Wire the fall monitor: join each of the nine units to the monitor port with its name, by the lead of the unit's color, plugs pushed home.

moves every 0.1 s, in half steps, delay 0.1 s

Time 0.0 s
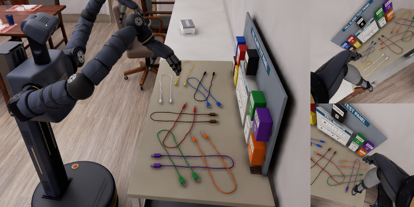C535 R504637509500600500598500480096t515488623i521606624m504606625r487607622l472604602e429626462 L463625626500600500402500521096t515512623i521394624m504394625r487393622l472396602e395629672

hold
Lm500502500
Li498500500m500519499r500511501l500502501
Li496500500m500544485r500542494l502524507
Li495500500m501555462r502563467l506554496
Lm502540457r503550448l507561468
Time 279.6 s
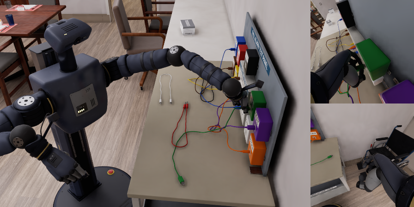C535 R432679413536586535570500428014t517526606i517567608m507543575r490540566l479539560e319661411 L595689503537592491478499402003t514463606i518435607m506455563r490457556l478458551e520639543

L500500500t505479486i506530480
Lt502492496i502512495
L497500500498500499500t500501500i500499500
L482502501498496493500
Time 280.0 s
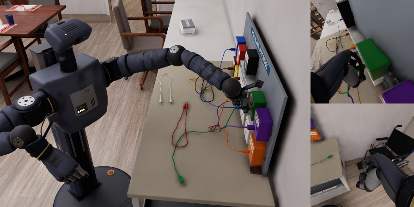C535 R432679412536586535570500428014t517526606i517567608m507543575r490540566l479539560e319661411 L595689503537592491479499402003t515464606i518436608m506455563r490457556l478458551e520639544

L466504505498490486500
L460502507496488482500e505494534
L464502508498490483500e504498528
L479500504499494492500t500501500m500500501
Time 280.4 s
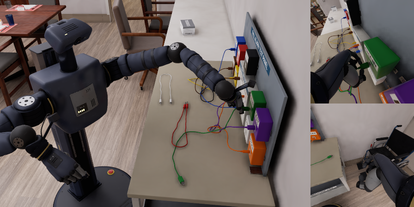C535 R432679412536586535570500428014t517526606i517567608m507543575r490540566l479539560e319661411 L589689504546588492484499401005t515464606i518434607m506455563r490457556l478458551e520637549

Lt501504500i500502500m500501505r500501502l500501501
Lt502505500i500503500m500502507r500502506l501502505
L500500500500500500500t503499500i500503500m500501510r500503510l501502509
L499500502i500504500
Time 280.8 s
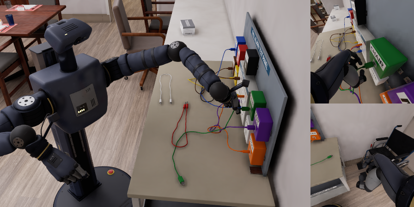C535 R432679412536586535570500428014t517526606i517567608m507543575r490540566l479539560e319661411 L587689504550586492487499401006t515467606i518436607m506456568r490458558l478460553e521637551

Li500504500
Lt500498500i500504500
Li500504500
Li501504500
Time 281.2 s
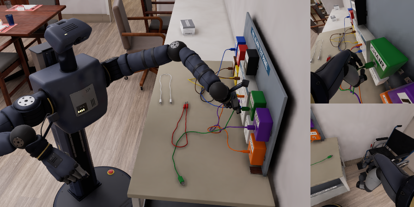C535 R432679412536586535570500428014t517526606i517567608m507543575r490540566l479539560e319661411 L587689505550586492487499401001t518464606i518440607m507457574r490460566l479461560e521637551

Lt500504500i500505500
Li500505500
Li500505500
Lt500497499i500502498
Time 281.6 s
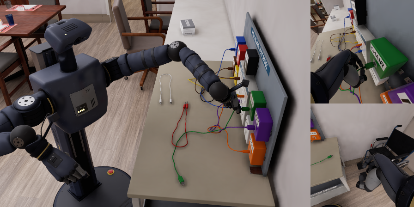C535 R432679412536586535570500428014t517526606i517567608m507543575r490540566l479539560e319661411 L587689505550586492487499401000t517466606i519445608m507457574r490460566l479461560e521637551

Lt502485493i503511492m500500497r500499498l500500498
Lt504475484i505520483r500500497
Lt504474481i505522481m500500497l501500497
Lt504476482i505521483m500500497r500500497
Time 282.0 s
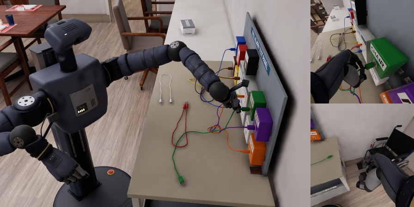C535 R432679412536586535570500428014t517526606i517567608m507543575r490540566l479539560e319661411 L587689505550586492487499401000t518461604i520450605m507457572r490460564l478461558e521637551

Lt504475482i505522482m500500497r500500497l501499498
L506502499t505474480i506523480m500500497r500500497l501500498
L511502498t505472478i506524478m500500497r500500497l500500498
L514502498t505471476i506524477m500500497l500500498
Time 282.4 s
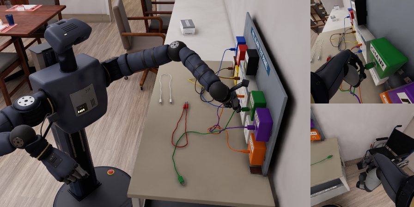C535 R432679412536586535570500428014t517526606i517567608m507543575r490540566l479539560e319661411 L587689505550586492487499401000t518460605i520450606m507456569r490460561l479460556e521637551

L513500500m500500497r500499498l500500498
L516500499t505474479i506523479l500499498
L520504500m500499498
L523506500t505474478i506524478r500499499l500499499
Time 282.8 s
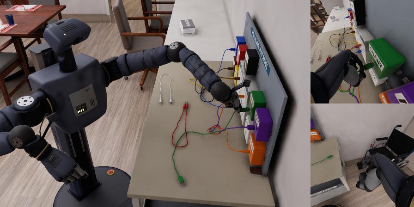C535 R431679412537586535570500428014t517526606i517567608m507543575r490540566l479539560e319661411 L588689504550586492486499401000t518458606i519449607m507456565r490459558l478460553e521637550

L526506499t505473477r500499499
L528510499t506472476i507525476r500499499
L531512498t506471474i507526474r500499499
Lt507470472i508528472l500499499
